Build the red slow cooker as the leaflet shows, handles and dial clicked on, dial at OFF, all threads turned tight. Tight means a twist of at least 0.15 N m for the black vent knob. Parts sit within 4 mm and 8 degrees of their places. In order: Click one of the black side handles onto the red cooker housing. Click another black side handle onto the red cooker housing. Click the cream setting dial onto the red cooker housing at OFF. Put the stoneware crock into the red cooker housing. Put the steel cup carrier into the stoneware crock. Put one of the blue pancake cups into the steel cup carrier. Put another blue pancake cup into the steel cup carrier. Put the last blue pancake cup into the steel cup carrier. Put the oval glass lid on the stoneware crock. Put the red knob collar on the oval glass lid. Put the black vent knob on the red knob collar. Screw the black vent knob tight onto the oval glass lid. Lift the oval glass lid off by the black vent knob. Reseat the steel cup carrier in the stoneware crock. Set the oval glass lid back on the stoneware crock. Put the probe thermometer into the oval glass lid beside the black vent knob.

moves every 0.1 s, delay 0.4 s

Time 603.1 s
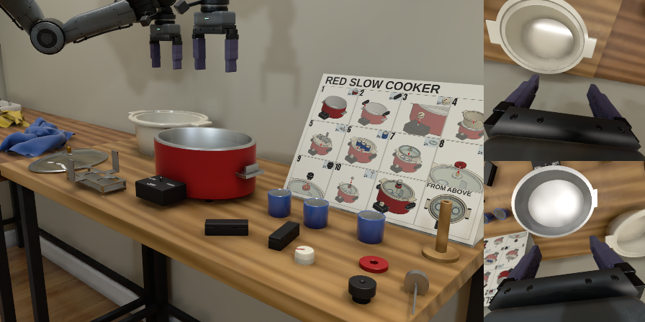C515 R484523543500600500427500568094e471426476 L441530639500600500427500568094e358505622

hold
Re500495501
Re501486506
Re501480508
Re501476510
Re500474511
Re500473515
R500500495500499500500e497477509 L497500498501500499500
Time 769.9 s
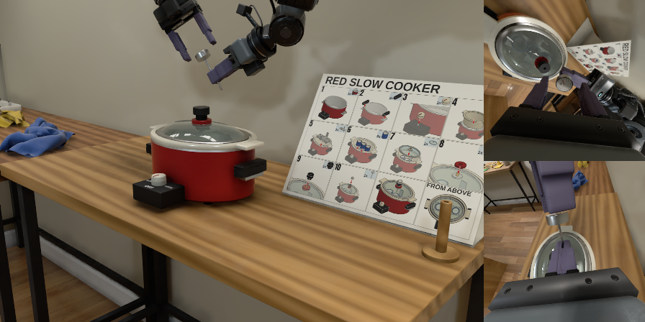C515 R483527529427554541550502587002e523449433 L477513532550581470583445489060e403438614

hold
hold
hold
hold
hold
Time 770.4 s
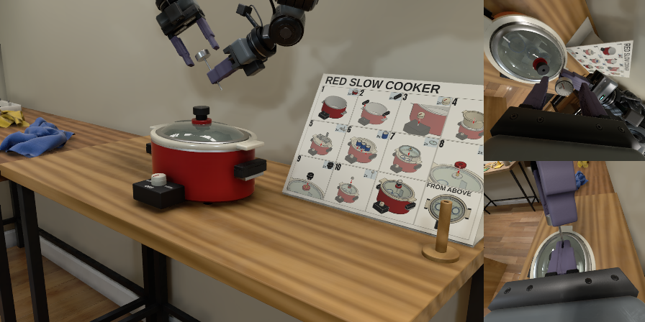C515 R483527529427554541550501587002e523449433 L478515532550581470583445489060e404439613

hold
hold
R499500500500500500528
hold
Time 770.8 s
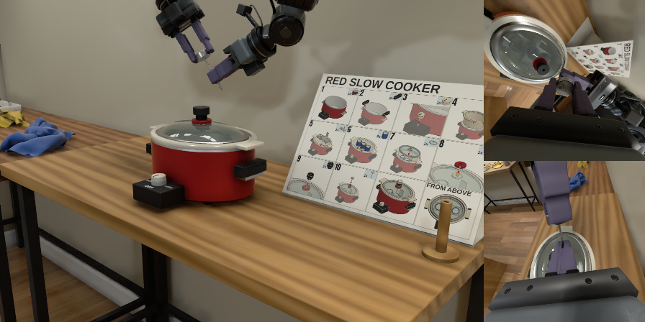C515 R483527529427554542550501586002e523449433 L478515532550581470583445489032e404439613

hold
hold
hold
hold
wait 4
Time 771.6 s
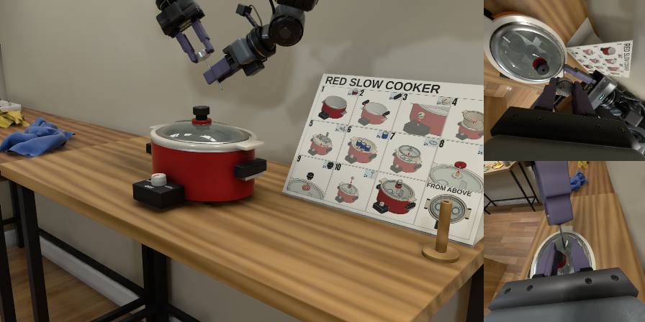C515 R482527529427554542550502587030e523449433 L478514532550581470583445489032e404439613

R511492494
R523485486
R534483477
R539485469 L500499500500499501500
R541491462 L499489501498492507500
R541498458 L499479501497484513500
R539500459 L499475499496476519500e524470480
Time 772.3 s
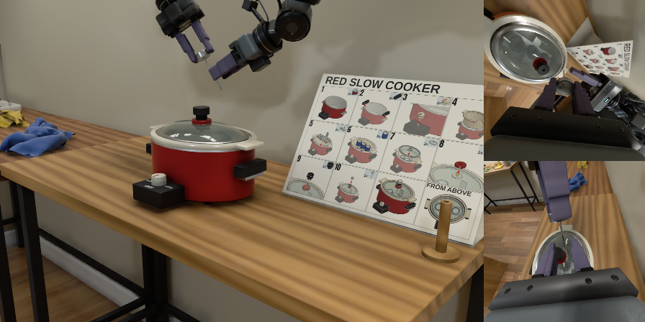C515 R487523526427554542550501586030e523447430 L478515532550581470583445489032e404439613

R535500462e499487499 L498476497496470523500e528469472
R527501471e502481504 L498485494498467524500
R519501481e503481508 L498497490500465523500e532480462
R510501490e502488506 L498510487502464521500e532475455
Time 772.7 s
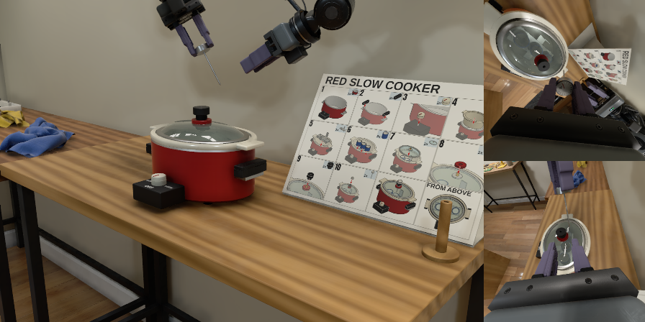C515 R505519510427554542550501586030e520443421 L478510532545585474589454501032e407435611

L500519486504466519500e530478451
R499501499 L500522487504472514500e525491456
L500520489504479509500e518503468
L500514494503487506500
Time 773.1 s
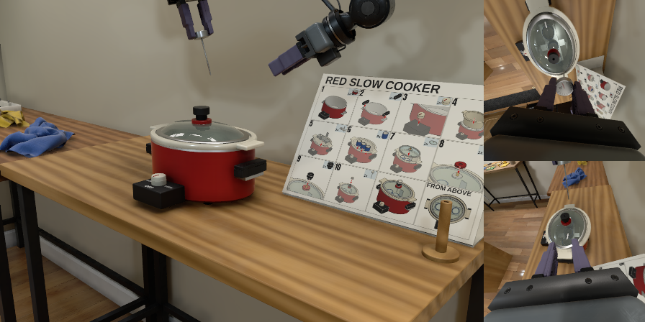C515 R518519497427554542550501586030e521436422 L477504529522597487587486547032e420424597

L500508497501493503500
hold
hold
hold
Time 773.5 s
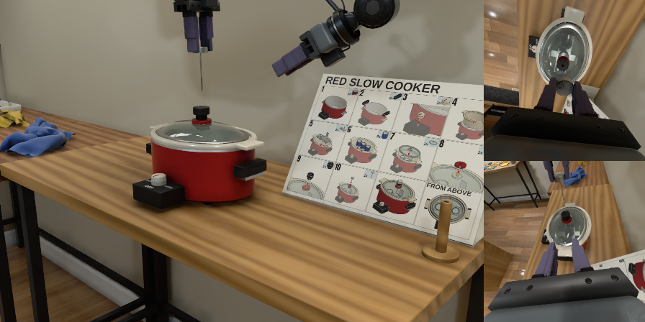C515 R519519496427554542550501586030e521435422 L477512524503600498560499580032e431419579

hold
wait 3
L500508499502501500500
L501516499503501500500
L500516499
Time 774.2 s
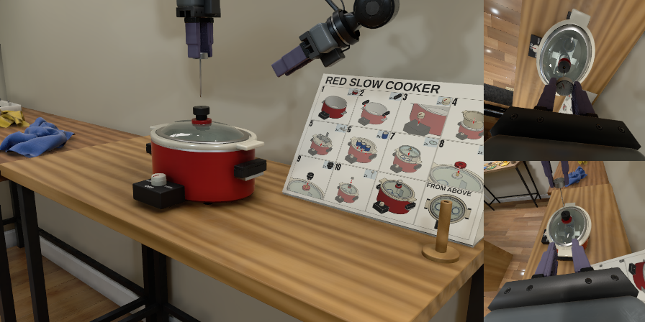C515 R519519496427554542550501587030e521435422 L477514523501600499555500583032e433420577

L500511500
L500506500500501500500
hold
L500500500
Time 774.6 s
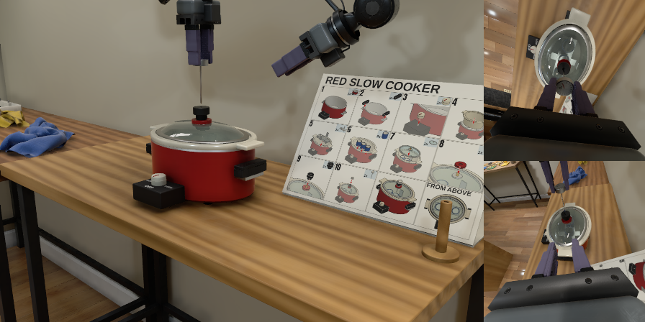C515 R519519496427554542550502587030e521435422 L477519522501600502556498583032e434422575

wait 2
L500511500
L500522500
R500500500 L500526500
L500527500
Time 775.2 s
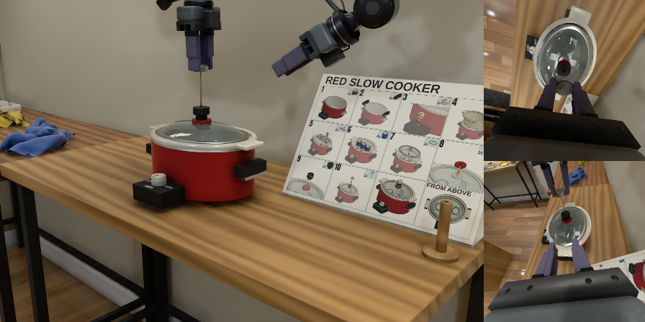C515 R519519496427554542550501587030e521435422 L477521522501600502557498582032e434424574

L500527500e503513494
L500525499
L500519500
L500513501
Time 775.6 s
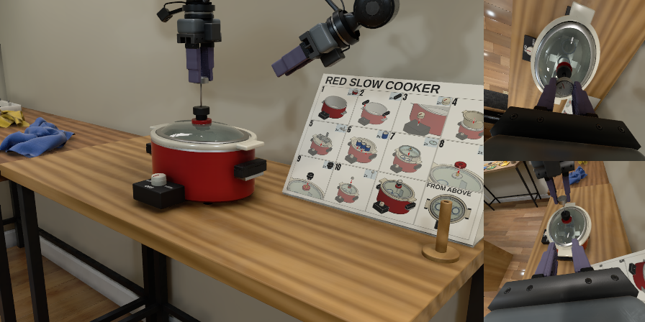C515 R519519496427554542550501587030e521435422 L477529522500600502557498582032e435429574

L500506500
hold
hold
L500501500500500500514
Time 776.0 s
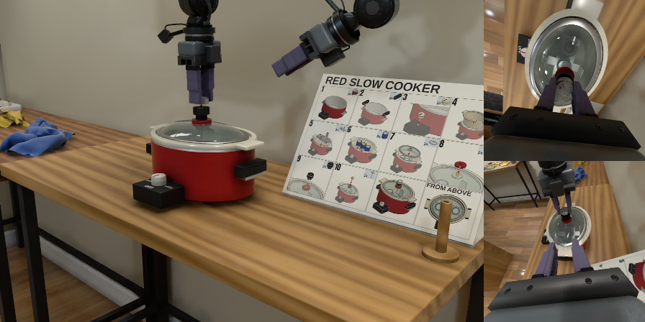C515 R519519496427554542550501587030e521435422 L477540522501600502557498582032e436435572

hold
hold
hold
hold
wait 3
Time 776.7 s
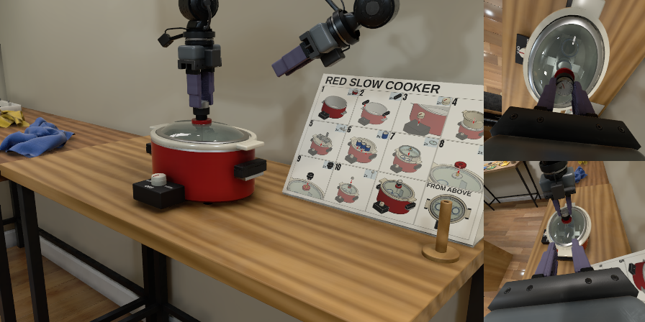C515 R519519496427554542550501587030e521435422 L477541523501600502557498582032e436436572

L499486500
L495473501
L482469506
L470471509
L471477509
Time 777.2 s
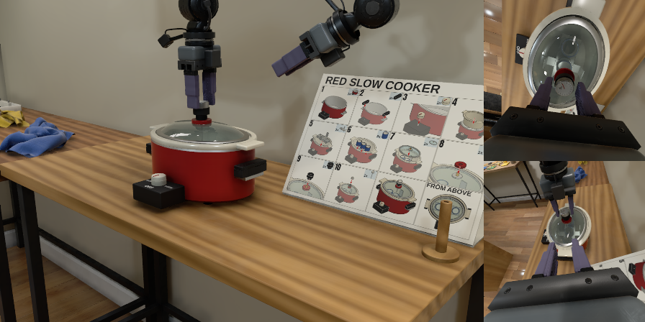C515 R519519496427554542550501587030e521435422 L477542523501600502557498582046e436436571

L479484505e491486515
L488491503
L494496502
hold
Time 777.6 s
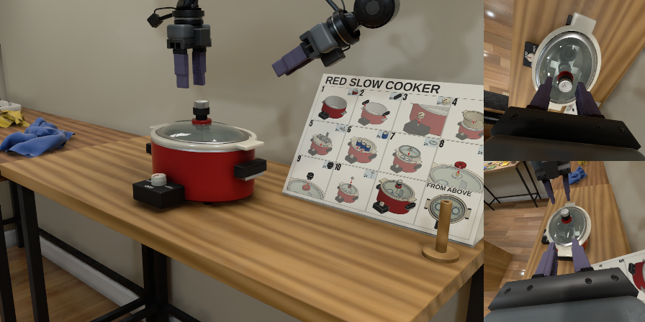C515 R519519496427554542550501586030e521435422 L470529525501600502557498582046e433428579

L499500500
hold
L500500500
hold
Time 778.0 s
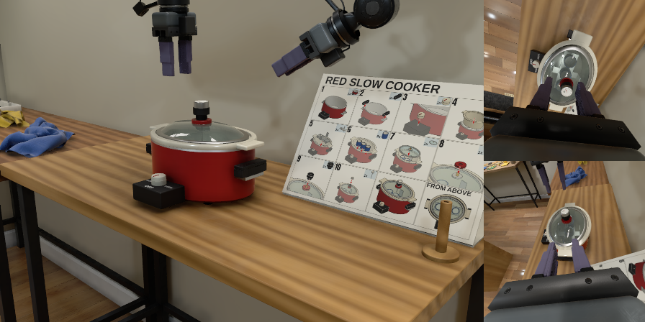C515 R519519496427554542550501586030e521435422 L463524526501600502557498582046e430425583

hold
hold
hold
hold
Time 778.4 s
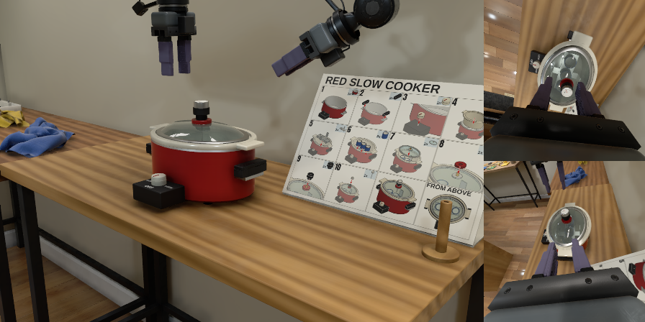C515 R519519496427554542550501587030e521435422 L463524526501600502557498582046e430424583

hold
hold
hold
hold
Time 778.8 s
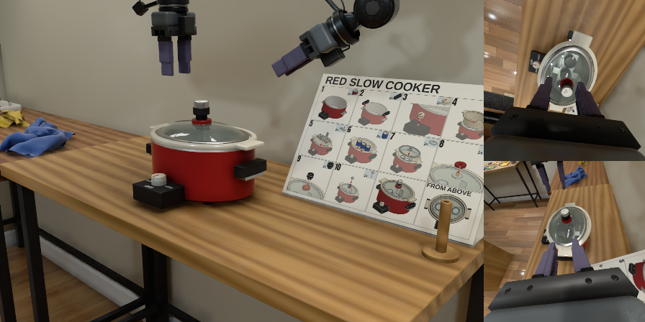C515 R519519496427554542550501587030e521435422 L463524526501600502557498582046e430424583

done
